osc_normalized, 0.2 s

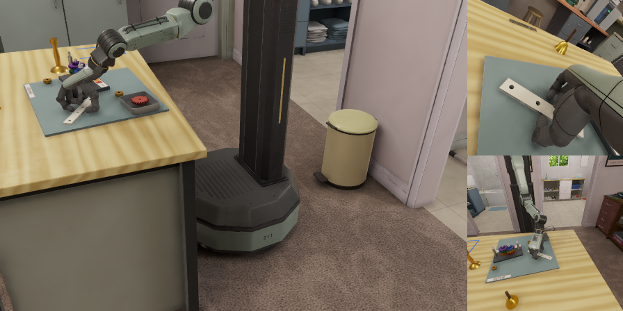R 646 92 747, 4 6 -100, 82 -57 0, 23, tips 22 27 129, 23 85 130, 8 53 90, -13 49 80. Base. Camera 823 1520 1418, -40 -75 -52, -89 45 2

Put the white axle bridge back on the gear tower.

[0.000, 0.000, 0.000, 0.000, 0.000, 0.000, 0.65, 0.000, 0.025, 0.000, 0.000, -0.019, 0.000, 0.000, 0.000, 0.000, 0.000, 0.000, 0.000, 0.000, 0.000, 0.000]
